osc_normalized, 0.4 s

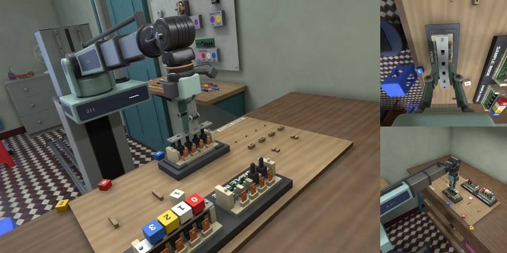R 718 16 109, 0 0 -100, 100 0 0, 21. Base. Camera 1196 -319 352, -76 53 -38, 62 77 -15

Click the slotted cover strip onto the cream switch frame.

[0.000, 0.000, -0.048, 0.000, 0.000, 0.000, 0.75, 0.000, 0.000, 0.000]
